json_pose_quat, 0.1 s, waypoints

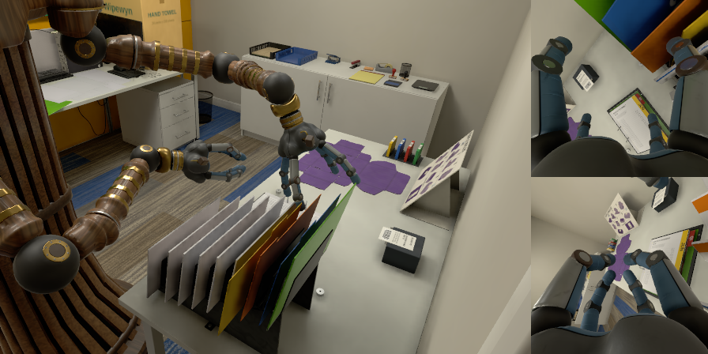R 582 281 311, 74 65 -19, -32 9 -94, 28, tips 0 -23 179, 24 0 179, 0 24 179, -24 0 178. L 854 208 347, 52 -10 -85, -20 -98 0, 195, tips 0 109 179, 110 0 179, 0 -110 179, -110 0 179. Base. Camera 988 -654 896, -27 81 -53, 93 35 6
{"right": {"position": [0.582, 0.281, 0.311], "rotation": [0.612, -0.649, 0.415, -0.179], "gripper": 0.028, "thumb": [0.000, -0.023, 0.179], "index": [0.024, 0.000, 0.179], "middle": [0.000, 0.024, 0.179], "ring": [-0.024, 0.000, 0.178]}, "left": {"position": [0.854, 0.208, 0.347], "rotation": [0.026, 0.957, -0.097, 0.273], "gripper": 0.195, "thumb": [0.000, 0.109, 0.179], "index": [0.110, 0.000, 0.179], "middle": [0.000, -0.110, 0.179], "ring": [-0.110, 0.000, 0.179]}, "base": [0.000, 0.000, 0.000]}

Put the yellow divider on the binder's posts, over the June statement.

{"right": {"position": [0.586, 0.266, 0.332], "rotation": [0.619, -0.662, 0.379, -0.188], "gripper": 0.027, "middle": [0.000, 0.023, 0.179]}, "left": {"position": [0.853, 0.203, 0.348], "rotation": [0.029, 0.956, -0.094, 0.277], "thumb": [0.000, 0.110, 0.179]}, "base": [0.000, 0.001, 0.000]}
